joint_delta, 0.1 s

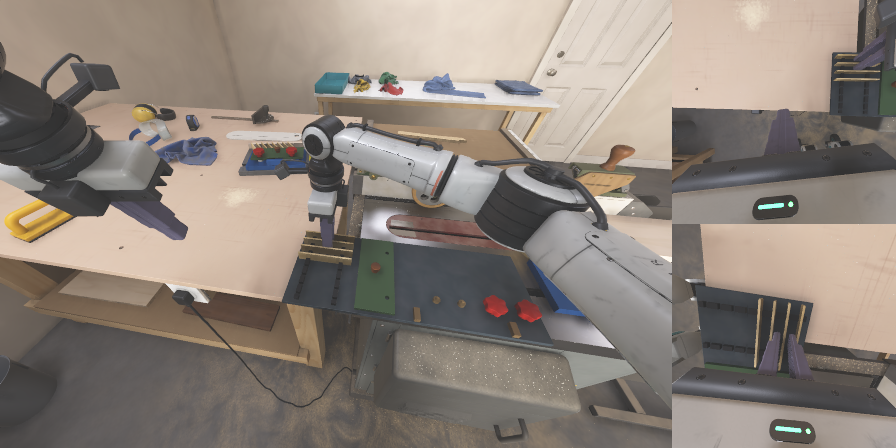R joints 85 1 -83 61 82 -93 -21, 530 19 957, 0 0 -100, 99 -16 0, 15. L joints 98 64 -70 127 93 -101 63, 408 260 1113, 31 0 -95, 0 -100 0, 0. Torso joints 402. Base. Head 0 44. Camera 152 0 1375, 72 0 -69, 0 -100 0

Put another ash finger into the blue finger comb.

R500499500500500500500485 L500500500500500500500501 B500500500 E500500
